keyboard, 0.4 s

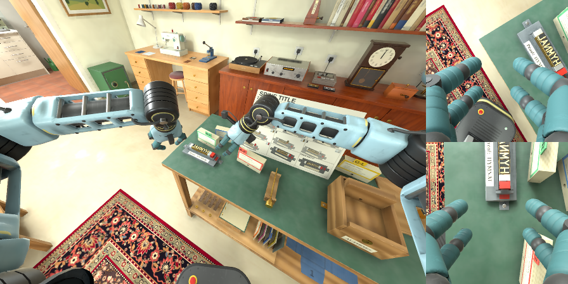R 52 408 396, -41 88 25, 51 -1 86, 60, tips 19 -38 131, 19 38 131, -19 39 131, -19 -38 131. L -156 348 357, -22 88 41, 88 0 47, 32, tips 19 24 131, 19 -24 131, -19 -24 131, -19 24 131. Base. Head 5 45. Camera 568, 0 71 71, 100 0 0

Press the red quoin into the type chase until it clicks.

R> d26 r15 s12 L> x1
